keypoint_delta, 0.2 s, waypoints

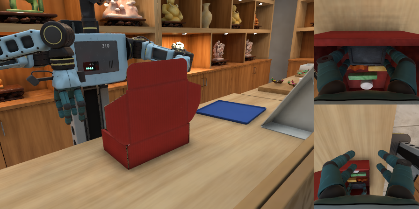R -257 191 575, 0 100 0, -60 0 80, 50, tips 18 -33 131, 19 33 131, -19 33 131, -19 -33 131. L 11 309 696, 0 100 1, 61 1 -79, 79, tips 18 49 131, 19 -47 131, -19 -47 131, -19 49 131. Base. Camera 342, -1 28 96, 100 4 0

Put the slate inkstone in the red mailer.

R500500500502500496496500503i500500500m500500500r500500500 L501513501492499511508500487t500496500i500507500m500507500r500494500 B500500500
